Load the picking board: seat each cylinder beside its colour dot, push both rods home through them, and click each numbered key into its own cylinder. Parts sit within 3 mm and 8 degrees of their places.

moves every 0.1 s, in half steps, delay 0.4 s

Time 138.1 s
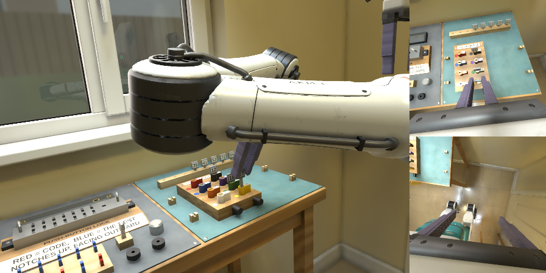C512 R629508437500600500584500554128e697471446 L517559409475589538584500555023e493505321

L500502500
L500512500
L500522500
L500530500
L500534500
L500526500500500500500
hold
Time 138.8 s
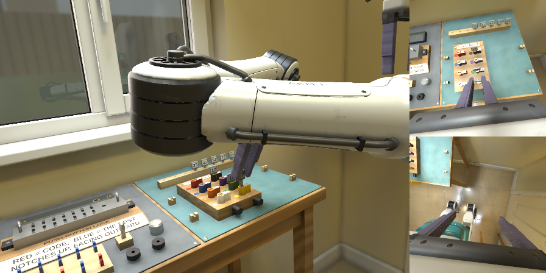C512 R629508437500600500584500554128e697471446 L517561409475589538584500555023e493506321

L499510499
L499504499
L499502499
hold
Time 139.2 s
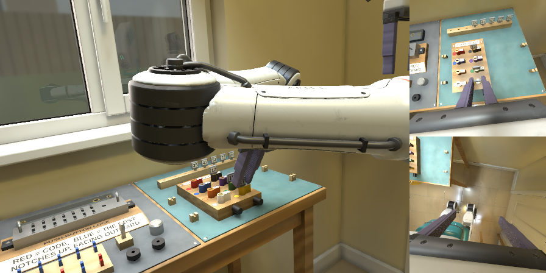C512 R629508437500600500584500554128e697471446 L517564409474588539584501555023e492507321

hold
L499502499500500500510
L499502499500500500504
hold
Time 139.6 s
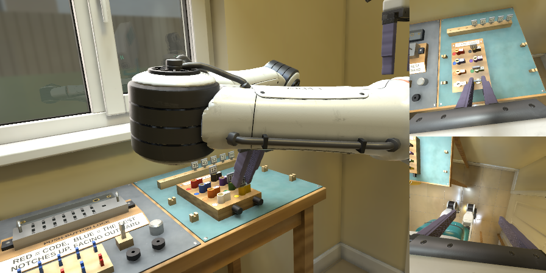C512 R629508437500600500584500554128e697471446 L517564409474588539584500555023e492507321

hold
L500482500
L500452500
L490438518
L474442548499500499500
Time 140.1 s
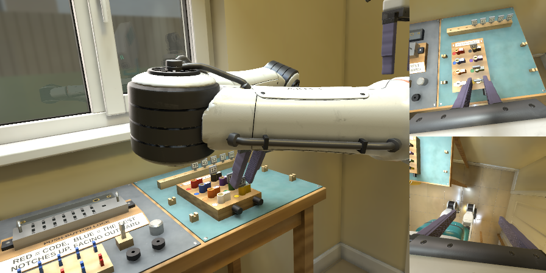C512 R629508437500600500584500554128e697471446 L517564409474589539584500555027e492507320

L460462576e505476554
L452488590499500499500
L447508595499500499500
L445518595
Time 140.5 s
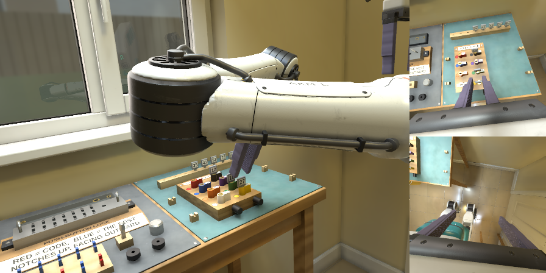C512 R629508437500600500584500554128e697471446 L515554412475589539584500555027e493503324

L446522596500500500500
L447526595499500501500
L447530595499500501500
L445532595
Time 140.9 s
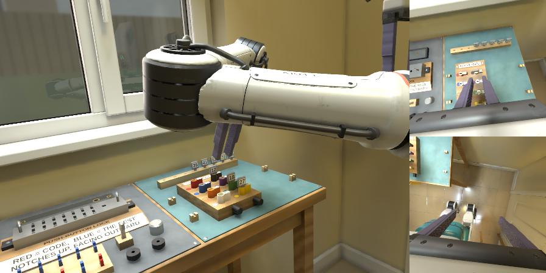C512 R629508437500600500584500554128e697471446 L506552428476590537584500555027e494502335

L453530580
L469520556501500501500
L483510531
L491506511
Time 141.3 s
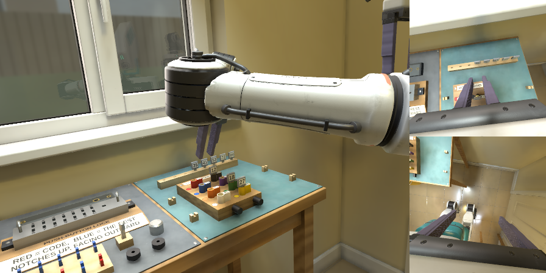C512 R629508437500600500584500554128e697471446 L493558452477591535584500555027e500505356

hold
hold
hold
hold
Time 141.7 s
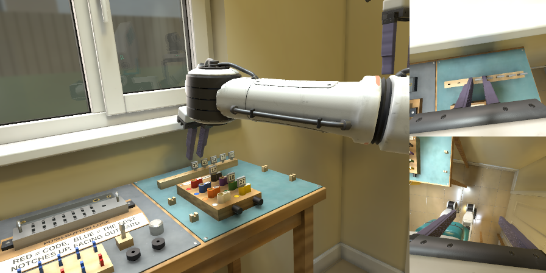C512 R629508437500600500584500554128e697471446 L487562462477591535584500555027e504507364

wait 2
L500506503
L500514503
L501530501
L500540500
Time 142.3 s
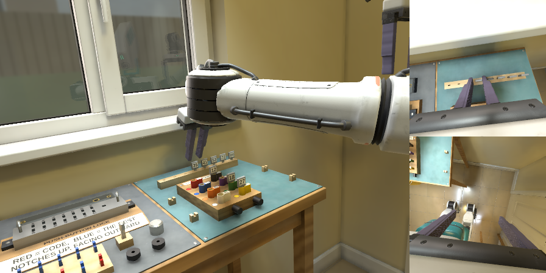C512 R629508437500600500584500554128e697471446 L487562462476591535584500555027e504507363

L500530500
hold
hold
hold
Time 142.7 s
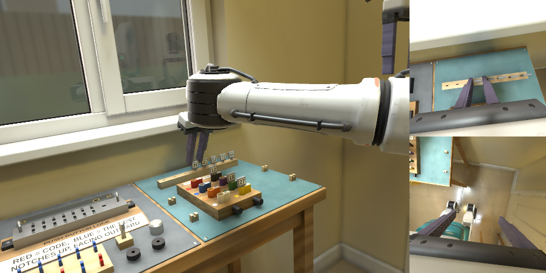C512 R629508437500600500584500554128e697471446 L487568463476591535584500555027e504510364

L500500500500500500473
hold
hold
hold
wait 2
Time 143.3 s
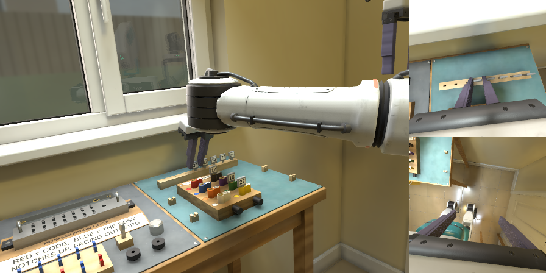C512 R629508437500600500584500554128e697471446 L487569462476591535584500555027e504510363

L500482500
L500454500
L506430489
L517420466500500500500
L530426442e478462443
